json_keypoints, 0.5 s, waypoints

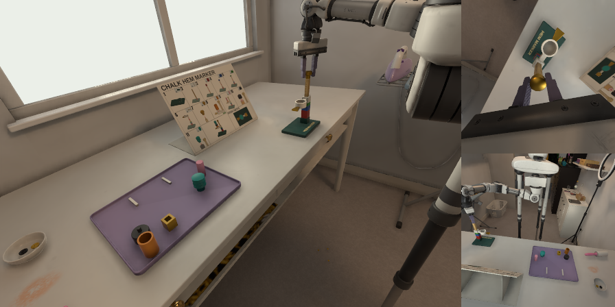R 541 -505 227, 0 0 -100, 82 58 0, 29. Base. Camera 368 418 436, 46 -72 -52, -87 -47 -11
{"arm": {"points": [541.1, -505.1, 346.8, 521.1, -519.4, 226.9, 560.9, -491.2, 226.8]}, "base": [0.0, 0.0, 0.000]}

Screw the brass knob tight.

{"arm": {"points": [540.7, -505.6, 347.4, 522.8, -494.4, 227.3, 558.8, -518.4, 227.5]}, "base": [0.4, 0.3, 0.000]}
